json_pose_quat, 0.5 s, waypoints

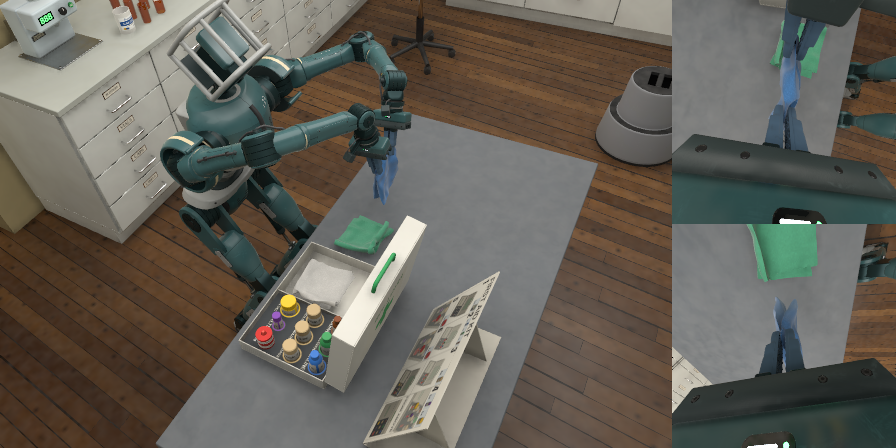R 486 85 199, 14 14 -98, -99 -4 -15, 6. L 481 174 199, 14 -47 -87, -99 -1 -16, 5. Base. Camera 1072 -1016 1343, -38 55 -74, 87 49 -8
{"right": {"position": [0.486, 0.085, 0.199], "rotation": [0.100, -0.720, 0.687, -0.001], "gripper": 0.006}, "left": {"position": [0.481, 0.174, 0.199], "rotation": [0.115, 0.672, -0.696, 0.226], "gripper": 0.005}, "base": [0.000, 0.000, 0.000]}

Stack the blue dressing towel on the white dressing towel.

{"right": {"position": [0.522, -0.101, 0.210], "rotation": [0.121, -0.720, 0.683, -0.025], "gripper": 0.007}, "left": {"position": [0.516, -0.012, 0.212], "rotation": [0.095, 0.666, -0.697, 0.247], "gripper": 0.000}}
